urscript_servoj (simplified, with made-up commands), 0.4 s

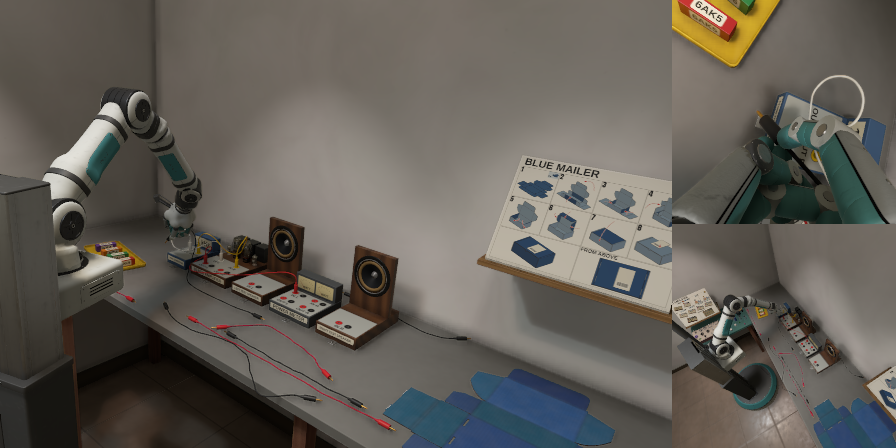R joints -2 42 97 63 34 -3, 708 144 149, 34 51 -79, 71 -69 -14, 22, tips 0 24 110, 6 -4 142, -16 -18 81, -7 6 143, -16 -5 147. Torso joints 704. Base. Camera -771 -934 787, 91 29 -30, 33 -94 9
servoj([-0.0274, 0.7328, 1.6863, 1.0919, 0.5988, -0.0541])
rq_move(219)
set_thumb([0.000, 0.024, 0.110])
set_index([0.006, -0.004, 0.142])
set_middle([-0.016, -0.018, 0.081])
set_ring([-0.007, 0.006, 0.143])
set_little([-0.016, -0.005, 0.147])
set_torso([0.704])
set_base([0.000, 0.000, 0.0000])

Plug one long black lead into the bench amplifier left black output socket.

servoj([0.0820, 0.6606, 1.7403, 1.0572, 0.5608, -0.3936])
rq_move(225)
set_thumb([0.000, 0.028, 0.100])
set_index([-0.003, 0.002, 0.135])
set_middle([-0.012, -0.017, 0.093])
set_ring([0.002, -0.001, 0.136])
set_little([-0.015, -0.005, 0.147])
